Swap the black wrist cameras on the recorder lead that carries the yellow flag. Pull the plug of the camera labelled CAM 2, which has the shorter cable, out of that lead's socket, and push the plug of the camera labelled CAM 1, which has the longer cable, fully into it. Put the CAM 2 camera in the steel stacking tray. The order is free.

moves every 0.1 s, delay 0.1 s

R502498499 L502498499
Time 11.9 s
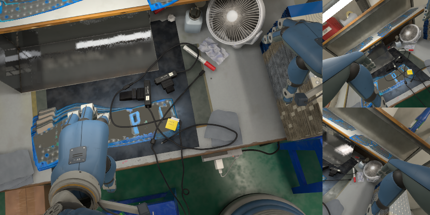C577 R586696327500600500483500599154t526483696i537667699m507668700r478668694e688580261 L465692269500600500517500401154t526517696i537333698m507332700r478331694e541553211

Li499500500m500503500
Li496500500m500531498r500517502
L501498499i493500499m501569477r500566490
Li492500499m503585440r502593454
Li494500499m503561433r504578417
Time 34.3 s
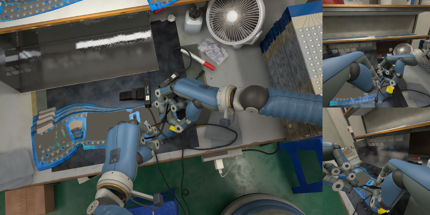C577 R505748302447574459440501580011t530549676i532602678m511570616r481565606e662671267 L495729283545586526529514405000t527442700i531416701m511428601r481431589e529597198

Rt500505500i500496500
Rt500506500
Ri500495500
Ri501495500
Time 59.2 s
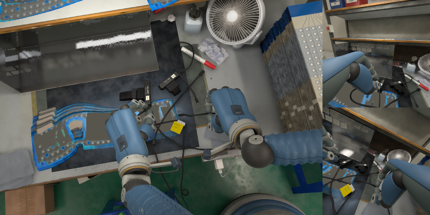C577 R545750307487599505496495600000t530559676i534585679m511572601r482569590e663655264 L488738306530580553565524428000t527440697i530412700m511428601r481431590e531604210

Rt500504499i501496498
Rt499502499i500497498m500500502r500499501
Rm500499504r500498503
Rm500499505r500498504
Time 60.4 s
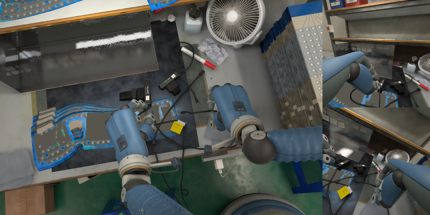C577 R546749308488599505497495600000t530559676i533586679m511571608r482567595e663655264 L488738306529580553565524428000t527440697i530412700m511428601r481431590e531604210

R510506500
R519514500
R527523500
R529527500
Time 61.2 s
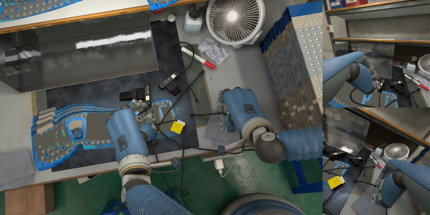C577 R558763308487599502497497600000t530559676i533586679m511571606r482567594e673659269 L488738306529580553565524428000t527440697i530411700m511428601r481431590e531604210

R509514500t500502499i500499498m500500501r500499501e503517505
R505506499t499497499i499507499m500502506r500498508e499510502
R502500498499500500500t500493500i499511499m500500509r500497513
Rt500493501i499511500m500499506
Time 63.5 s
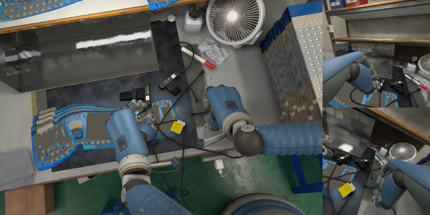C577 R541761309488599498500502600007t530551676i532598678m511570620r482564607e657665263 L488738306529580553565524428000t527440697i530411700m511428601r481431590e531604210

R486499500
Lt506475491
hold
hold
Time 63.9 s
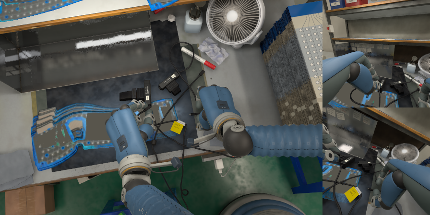C577 R537761309487599499501501600007t530551676i532598678m511570620r482564607e653666261 L488738306529580553565524428000t527440697i530411700m511428601r481431590e531604210

hold
hold
R497506500
R493513500500499501500
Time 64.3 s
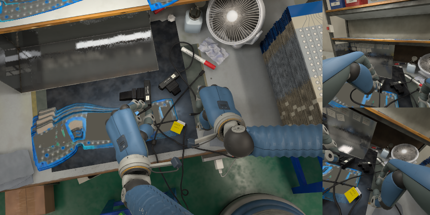C577 R537761309486599499501501600007t530551676i532598678m511570620r482564607e654666261 L488738306529580553565524428000t527440697i530411700m511428601r481431590e531604210

R491519500
R493518500500499501500
R496516499
R499512499
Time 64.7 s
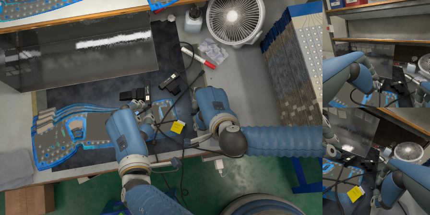C577 R534768310486599498500502600007t530551676i532598678m511570620r482564607e650671260 L488738306529580553565524428000t527440697i530411700m511428601r481431590e531604210

R501508499
hold
hold
Rt500504500i500497501
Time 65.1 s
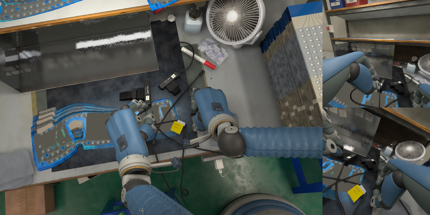C577 R533770310485599499500501600006t530551676i532598678m511570620r482564607e650672260 L488738306529580553565524428000t527440697i530411700m511428601r481431590e531604210

Rt500505500i500496501
hold
Rt500503500i501495500
Rt500503500
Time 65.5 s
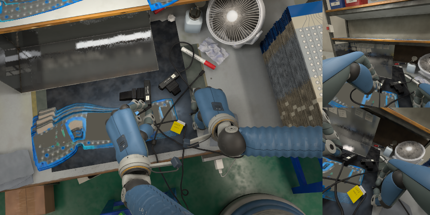C577 R533770310485599499500501600000t530556676i532595678m511570620r482564607e650672260 L488738306529580553565524428000t527440697i530411700m511428601r481431590e531604210

Ri501495500
Rt500503500i500496501
Rt500503500i500496501
Rt500504500i500496500
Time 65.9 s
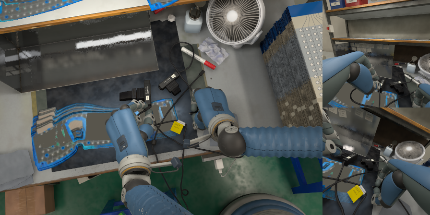C577 R533770310485599499500501600000t530559676i533590678m511570620r482564607e650672260 L488738306529580553565524428000t527440697i530411700m511428601r481431590e531604210

Rt500504500i500495500
Rt500500499i500499499
Rt500501498i500497498m500500496r500501496
Rt500502498m500499495r500500495
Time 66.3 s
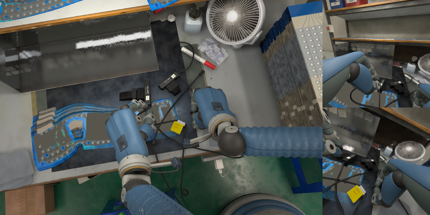C577 R533770310485599499500501600000t530560676i533589678m511570620r482564607e650672260 L488738306529580553565524428000t527440697i530411700m511428601r481431590e531604210

Rm500499495r500500495
Rm500500495r500500495
Ri500498500m500500495r500500495
Rm500500495r500501495
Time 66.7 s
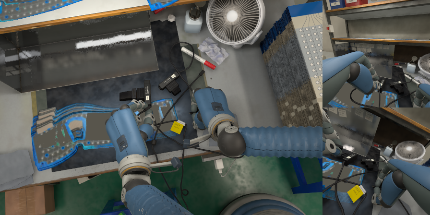C577 R533770310485599499500501600000t529561675i533588678m511570612r482565598e650672260 L488738306529580553565524428000t527440697i530411700m511428601r481431590e531604210

Rm500500495r500501496
Rm500500495r500501497
R501499497m500501498r500501499
R501497497m500501502r500500502
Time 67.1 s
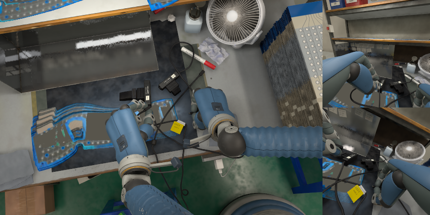C577 R533770310485599499500501600000t529561675i533588678m511570606r482566594e650672260 L488738306529580553565524428000t527440697i530411700m511428601r481431590e531604210

R501494497500498500500m500501505r500500504
R502490498500497500500i500497499m500500505r500499504
R502484500500493500500r500500503
R502479502500489500500t501503499
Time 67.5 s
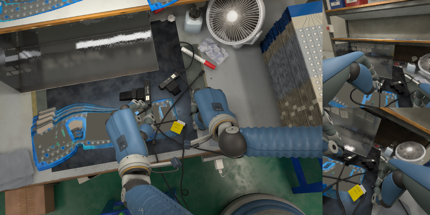C577 R533769309486599499498501600000t529561675i533588678m511570611r482566598e651672260 L488738306530580553565524428000t527440697i530411700m511428601r481431590e531604210

R501474503500484500500t501504499i501496499
R501469504500481500500i501496498m500500499r500500499
R500472504500483501500t501505498i501495498
R501480503t501506498i501495498m500500498r500500498
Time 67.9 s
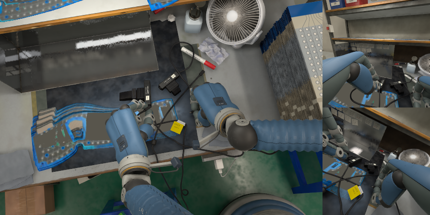C577 R533761311487599497480500598000t530561676i534587678m511570611r482566599e656667263 L488738306530580553565524428000t527440697i530411700m511428601r481431590e531604210

Ri501494497
R501497499t501507497m500500498r500501498
Rt501508497i501493497m500501498r500501498
Rm500501496r500501497
R501497500t501507497i501494497m500500496r500501496 L503498499501500500500
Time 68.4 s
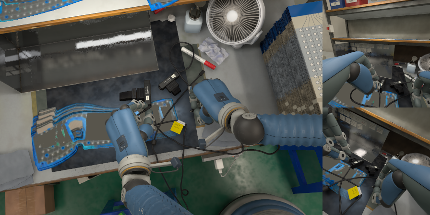C577 R533757311486599496474501597000t530562676i534587678m511571608r482567596e660665265 L488738306529580553565524428000t527440697i530411700m511428601r481431590e531604210

R498494502498497502500i501493497m500500495r500501496 L511499499503502501500
R494489506496494505500m500501496r500501497 L521500499505503502500
R489484510493490508500r500501498 L528502500506505503500
R485479514491488511500t502509495i502492495 L531502502507505503500e503513517
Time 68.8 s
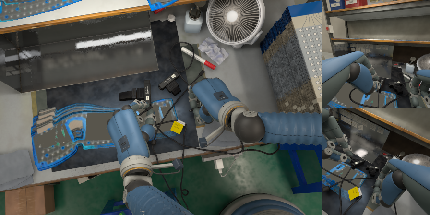C577 R532756312485599494472502596000t529562676i533587679m511571603r482568592e661666265 L490738306530579554564526428000t527440697i530411700m511428601r481431590e531604210

R482475516490487514500t502511495i502490495 L531502503507506503500e501515517
R481475517490487515500t502512494i502489494 L530502503507506502500e499516516
R482478513492489514500t502513494i502488494 L529502502507506502500
R484482508494491511500t502514493i502487493 L526501502506505501500
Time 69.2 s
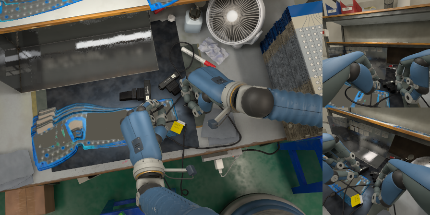C577 R526750316475595480457508590000t530562676i534586679m511572602r482569591e664673268 L500739307529575559559534427000t527440697i530411700m511428601r481431590e534607215

R483487500m500500501r500500501 L517500501504504501500
R483491495t502515493
R487494493i503486492
Rt503516492 L501498499
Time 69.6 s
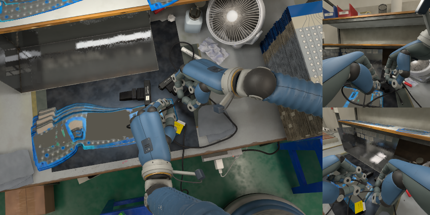C577 R519745317469591471449510585000t529562676i533586679m511572602r482569592e660678266 L507740308531573561555540426000t527440697i530411700m511428601r481431590e534609217

Rt502513494i502488494m500500499r500500499
Rt502511495i502490495r500500498
Rt502512494i502489494
R501498498500500501500t502509496i502492496m500501499 L501498499
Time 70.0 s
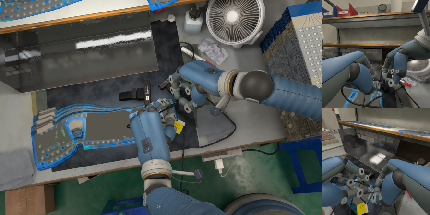C577 R518744317468591472449509586000t530562676i534586679m511572602r482569590e660678267 L507740308531573561554539426000t527440697i530411700m511428601r481431590e534609217

Rt501508496i501493496
R501498498m500500499
hold
Rt502509496i501492496
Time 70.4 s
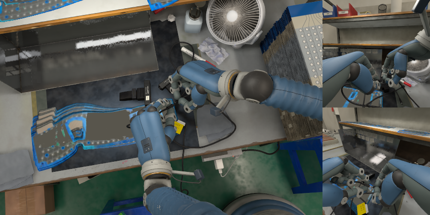C577 R517744316468591472449508586000t530562676i534586679m511573601r482569590e660678267 L507740308531573561554539426000t527440697i530411700m511428601r481431590e534609217

R501498497500499500500
R500498496500498501500
R499497495m500500501
hold
